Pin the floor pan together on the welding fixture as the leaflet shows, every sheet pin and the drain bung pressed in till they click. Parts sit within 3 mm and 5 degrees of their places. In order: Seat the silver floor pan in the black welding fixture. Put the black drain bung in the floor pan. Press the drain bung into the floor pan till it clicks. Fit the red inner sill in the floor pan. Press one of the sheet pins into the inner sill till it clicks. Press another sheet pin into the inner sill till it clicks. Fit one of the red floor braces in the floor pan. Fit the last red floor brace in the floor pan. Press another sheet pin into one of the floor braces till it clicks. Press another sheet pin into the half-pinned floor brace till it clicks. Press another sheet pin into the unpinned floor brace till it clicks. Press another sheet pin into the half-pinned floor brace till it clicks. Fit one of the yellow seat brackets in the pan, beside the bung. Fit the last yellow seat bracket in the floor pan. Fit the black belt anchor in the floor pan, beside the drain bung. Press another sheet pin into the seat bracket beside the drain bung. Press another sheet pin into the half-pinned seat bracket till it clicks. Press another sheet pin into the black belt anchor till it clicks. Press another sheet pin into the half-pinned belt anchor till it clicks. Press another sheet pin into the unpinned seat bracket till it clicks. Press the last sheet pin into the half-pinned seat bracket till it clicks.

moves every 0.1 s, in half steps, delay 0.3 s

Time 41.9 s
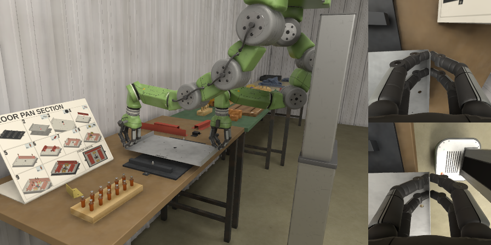C515 R543606554500600500589500454000t518495645i518505646m482505646r482494645e620549553 L437606555482598510413479545000t518504646i518494645m482494645r482504646e510540501

hold
hold
R501496512500492500500 L504494486500492500500
R502496525500484500500 L505494471500484500500
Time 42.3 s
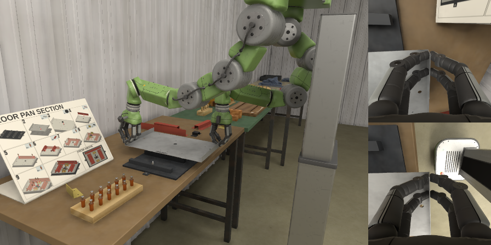C515 R543603554500600500589500454000t518495645i518505646m482505646r482494645e620548553 L437603555482598510413479545000t518504646i518494645m482494645r482504646e510540501

R500494538500480500500 L506494459500478500500
R497490545500476500500 L508494453499474502500
R493492548500472500500 L510496450499472502500
R491494549502472501500 L512496450500472500500
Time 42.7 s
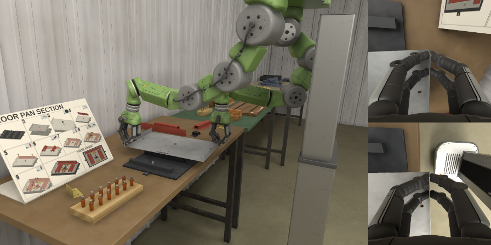C515 R543603558501600500592499461000t518495645i518505646m482505646r482494645e620547552 L437603551481598508410480538000t518504646i518494645m482494645r482504646e511541500

R486494549502472501500 L514496451500472500500
R484494548500472500500 L516496452500472500500
R483494547499472502500 L520496452500472500500
R481494546501472503500 L524496454500472500500
